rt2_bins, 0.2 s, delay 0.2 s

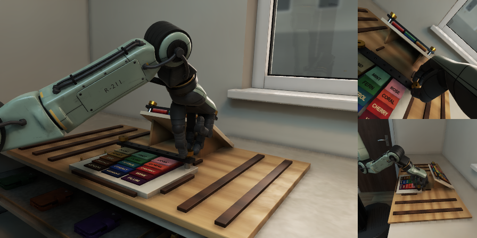R 467 -347 76, 0 1 -100, 97 -23 0, 17, tips 19 38 148, 31 74 150, 8 74 149, -13 51 68. Camera -167 -533 277, 93 31 -20, 32 -95 3

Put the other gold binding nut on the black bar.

0 128 128 128 128 128 72 250 128 133 126 128 126 127 128 126 127 128 128 128
